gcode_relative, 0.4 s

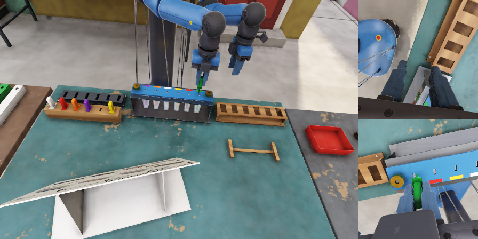R 470 194 187, 0 -1 -100, -4 -100 1, 15. L 376 341 189, 0 0 -100, 99 16 0, 38. Base. Camera 1072 85 692, -62 5 -78, -3 100 8

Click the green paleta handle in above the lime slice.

T1 G91 G1 X-2.3 Y8.6 Z-0.5 A0.0 B0.0 C0.0 S6.3
